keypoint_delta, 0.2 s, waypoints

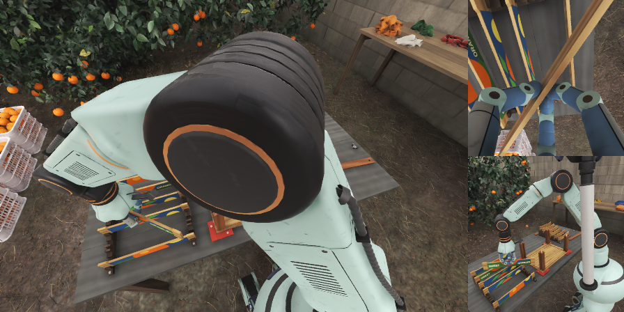R -285 515 188, -2 100 3, -37 2 -93, 2, tips 0 -14 146, 5 4 146, -6 4 145. Base. Head -18 52. Camera 721, 0 79 62, 100 0 0

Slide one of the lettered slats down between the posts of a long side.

R534469535506501487498500503t500513493i486491489m515491490 B500500500 E500500
